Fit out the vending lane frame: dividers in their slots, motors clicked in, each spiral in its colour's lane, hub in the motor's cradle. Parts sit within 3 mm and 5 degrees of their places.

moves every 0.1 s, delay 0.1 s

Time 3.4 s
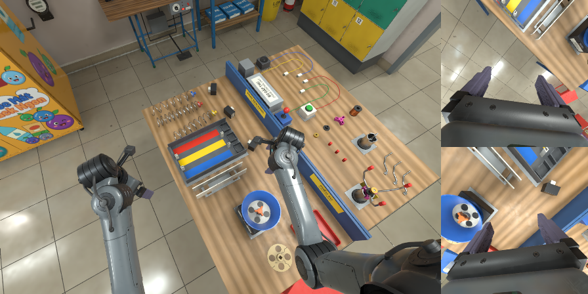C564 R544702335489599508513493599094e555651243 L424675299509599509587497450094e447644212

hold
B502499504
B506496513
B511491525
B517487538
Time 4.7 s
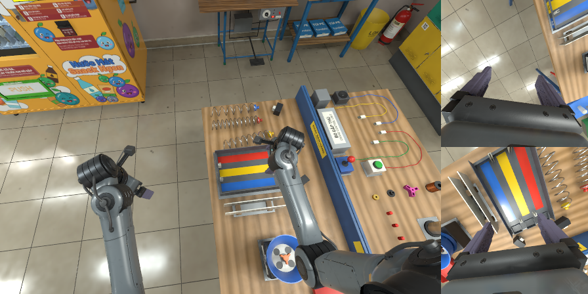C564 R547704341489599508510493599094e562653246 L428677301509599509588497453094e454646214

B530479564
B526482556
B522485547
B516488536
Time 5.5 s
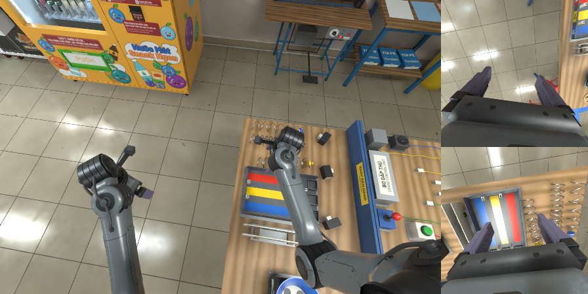C564 R552699337489599508513494599094e563648245 L432672301509599509587497450094e455641214

R501501497500491498460 B500500500
R500501495501481496460
R501503490501474495460
R502505485501470494500
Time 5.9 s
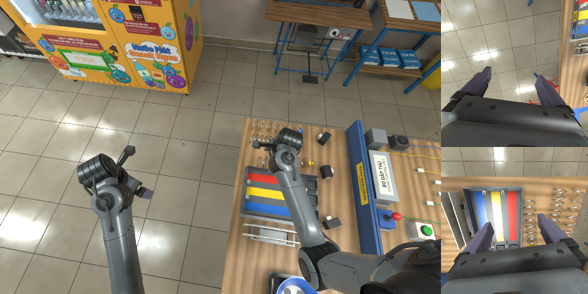C564 R552699335492599507494492600087e565648244 L432672301509599509587497450094e455641214

R502507479501468494460
R502507477500467494463
R502508475499467494500
R502509474499467494500
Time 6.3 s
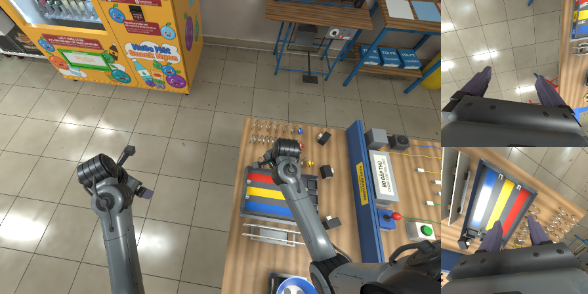C564 R553702326499600505446495584054e571648237 L432672301509599509587497450094e455641214

R502510472498467494500
R502510472497467494500
R502510472497467495500
R502511471497467495500
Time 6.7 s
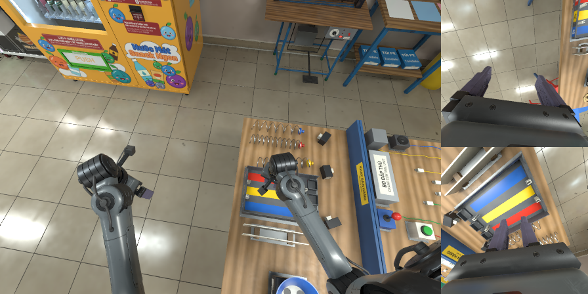C564 R554707314506600503412504547029e580647228 L432672301509599509587497450094e455641214

R503512470496467495500
R503512470495467495500
R502513470494467495500
R503514471494468496500
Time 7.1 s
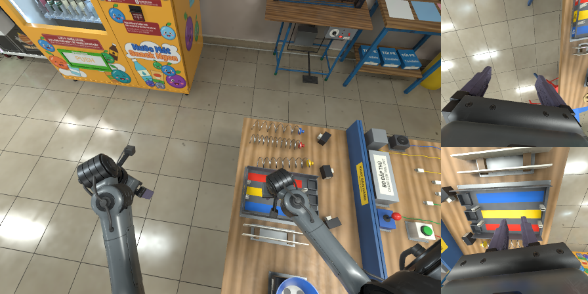C564 R554711302512599502401512503029e590644222 L432672301509599509587497450094e455641214

R503514472493468496500
R503514471493467496500
R503515473493468496500
R504517473492468496500
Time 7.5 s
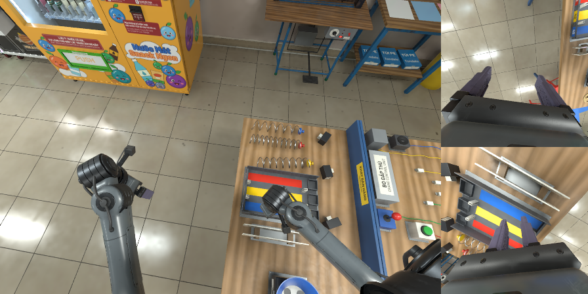C564 R556718288519598500416516448029e600640221 L432672301509599509587497450094e455641214

R504517475491468496500
R505518476490468496500
R505520480490469497500
R504520484490470497500
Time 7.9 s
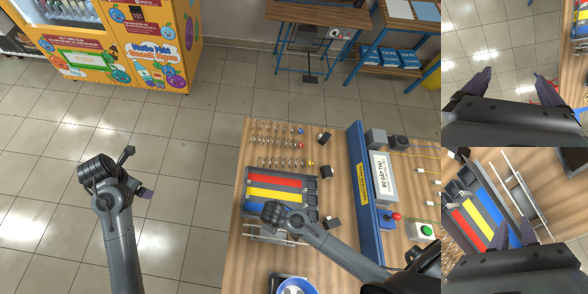C564 R558725278526597498447512416029e607638225 L432672301509599509587497450094e455641214

R504518489491476498500
R504514494494483499500
R502508497497491499500
hold
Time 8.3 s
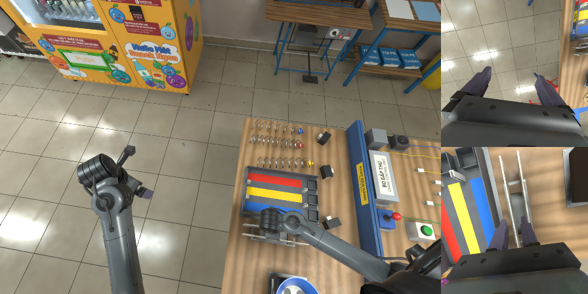C564 R559733273530595496482502402029e609638231 L432672301509599509587497450094e455641214

hold
hold
R500504506
R500509511
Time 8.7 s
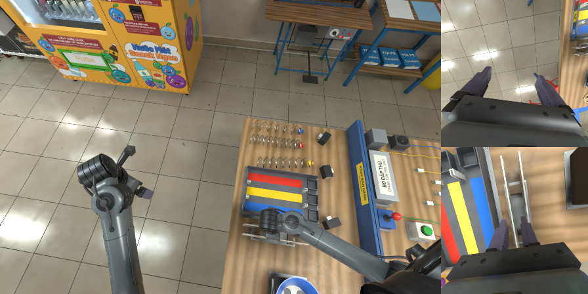C564 R560734273531595496484501401029e608639232 L432672301509599509587497450094e455641214

R503516508
R507522501
R509523499
R507520499
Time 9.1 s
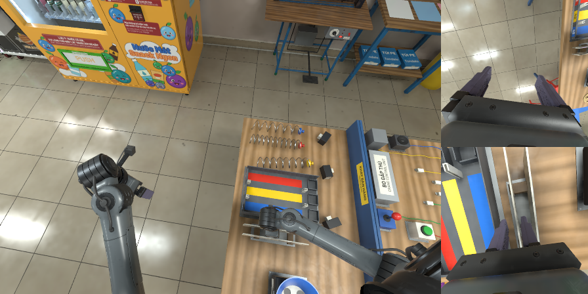C564 R562742275531595496484501401029e607640236 L432672301509599509587497450094e455641214

R504511500
hold
hold
R499500500500500500472
hold
